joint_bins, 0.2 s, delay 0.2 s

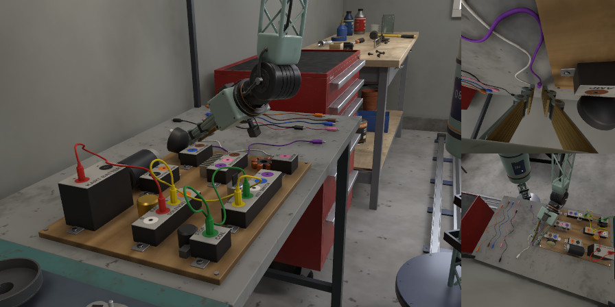R joints -10 64 108 -108 55 -9, 890 -112 36, 46 -71 -54, 83 55 -1, 22. Torso joints 260. Base. Camera 1008 1031 397, -17 -92 -34, -98 20 -5

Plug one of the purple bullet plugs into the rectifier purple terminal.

128 129 127 128 128 128 31 128 128 128 128
